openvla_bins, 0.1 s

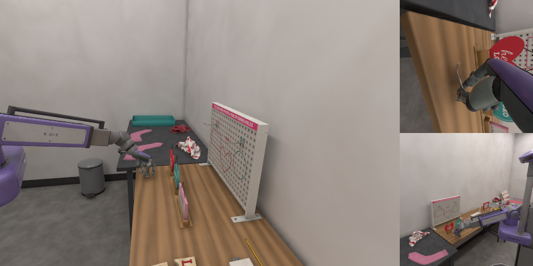R -296 223 1069, 20 95 -25, 78 -1 62, 12, tips 23 46 119, 21 62 123, 4 83 123, -8 25 75, -17 29 66. Base. Camera 567, 6 -96 -29

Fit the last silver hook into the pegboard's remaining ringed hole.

129 127 126 138 123 136 0 128 128 128 128 128 128 128 128 128 128 128 128 128 128 128 128 128 128
